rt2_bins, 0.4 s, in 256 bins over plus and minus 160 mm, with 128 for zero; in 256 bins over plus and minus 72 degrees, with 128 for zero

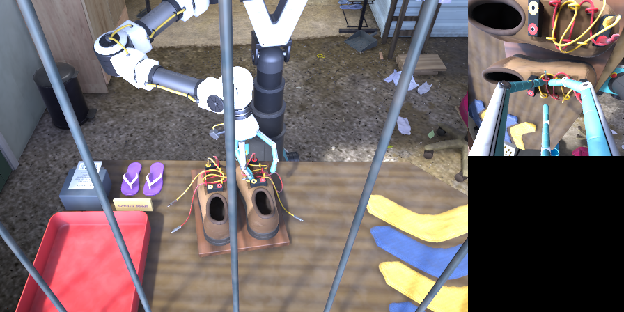R 511 -157 919, 23 13 -96, -90 40 -16, 43, tips 0 -11 198, 9 8 198, -52 30 200. Base. Camera 1298 -304 1835, -69 8 -72, 14 99 -2

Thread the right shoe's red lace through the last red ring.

0 128 128 137 129 128 128 171 128 128 128 135 132 128 128 128 128 128 128 128
